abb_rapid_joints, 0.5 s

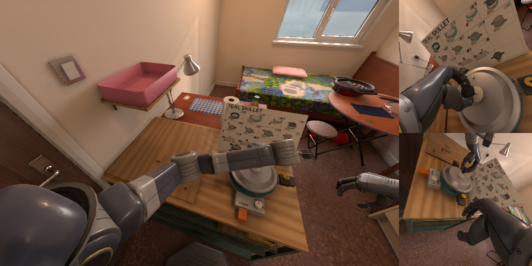R joints 80 64 -60 78 92 -96 -64, 432 -426 192, 0 1 -100, 53 85 1, 39, tips 15 20 124, 24 74 126, 6 74 125, -10 40 66, -21 38 60. L joints -19 62 -57 67 13 -100 78, 520 -123 163, 0 0 -100, -97 -25 0, 30, tips 15 -23 124, 24 -67 126, 6 -67 125, -10 -43 56, -22 -42 51. Torso joints 608. Base. Camera 112 21 673, 69 21 -69, 30 -96 0
T_ROB_R: MoveAbsJ [80.1,63.6,-60.3,78.4,91.6,-96.0,-64.4], vmax, fine, tool0;
T_ROB_R: g_MoveTo 39.2;
T_ROB_R: Set_thumb [14.7,19.7,124.1];
T_ROB_R: Set_index [23.6,73.9,125.8];
T_ROB_R: Set_middle [5.9,73.9,125.3];
T_ROB_R: Set_ring [-9.9,40.1,65.8];
T_ROB_R: Set_little [-21.3,38.5,59.5];
T_ROB_L: MoveAbsJ [-18.9,62.2,-56.8,67.5,12.5,-100.5,77.9], vmax, fine, tool0;
T_ROB_L: g_MoveTo 29.6;
T_ROB_L: Set_thumb [15.2,-22.6,124.4];
T_ROB_L: Set_index [24.2,-67.1,125.5];
T_ROB_L: Set_middle [5.9,-67.2,125.4];
T_ROB_L: Set_ring [-10.0,-43.0,56.0];
T_ROB_L: Set_little [-21.6,-41.6,51.3];
Set_torso [607.8];
Set_base [0.0,0.0,0.0];

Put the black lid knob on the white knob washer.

T_ROB_R: g_MoveTo 39.1;
T_ROB_R: Set_thumb [14.8,19.5,124.2];
T_ROB_R: Set_index [23.5,74.0,125.8];
T_ROB_R: Set_middle [5.9,74.0,125.2];
T_ROB_R: Set_ring [-10.0,40.0,65.8];
T_ROB_R: Set_little [-21.3,38.9,58.9];
T_ROB_L: MoveAbsJ [-19.7,61.4,-56.8,66.4,11.9,-99.1,78.7], vmax, fine, tool0;
T_ROB_L: g_MoveTo 14.8;
T_ROB_L: Set_thumb [17.1,-43.0,118.9];
T_ROB_L: Set_index [22.2,-55.8,122.6];
T_ROB_L: Set_middle [5.5,-57.0,122.1];
T_ROB_L: Set_ring [-10.4,-42.5,56.1];
T_ROB_L: Set_little [-21.0,-41.0,51.7];
